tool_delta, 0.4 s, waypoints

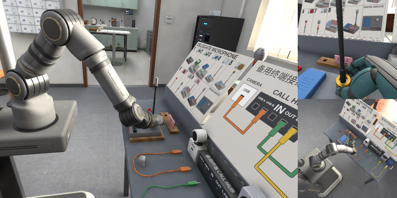R 49 408 642, -12 71 70, 99 0 17, 24, tips 13 20 104, 21 56 106, 6 58 105. Base. Camera 1266, 3 42 91, 100 -8 0

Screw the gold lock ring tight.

R498495500444499557485t503528490i497484495m499486495
